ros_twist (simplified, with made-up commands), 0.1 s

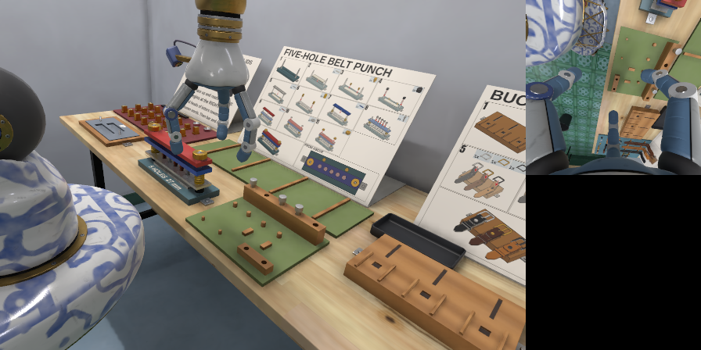R 323 -65 199, 0 -1 -100, 95 -31 0, 92, tips 0 -58 147, 45 26 147, -45 26 147. Base. Camera 29 -448 386, 66 61 -44, 72 -69 10

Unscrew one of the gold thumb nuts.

twist: {linear: {x: 0.075, y: 0.174, z: -0.032}, angular: {x: -0.05, y: 0.03, z: -2.10}}
gripper: {position: 0.074}
thumb: {thumb_x: 0.000, thumb_y: 0.028, thumb_z: 0.000}
index: {index_x: -0.028, index_y: -0.017, index_z: 0.000}
middle: {middle_x: 0.037, middle_y: -0.016, middle_z: 0.000}
cmd_vel: {linear: {x: 0.000, y: 0.000}, angular: {z: 0.00}}
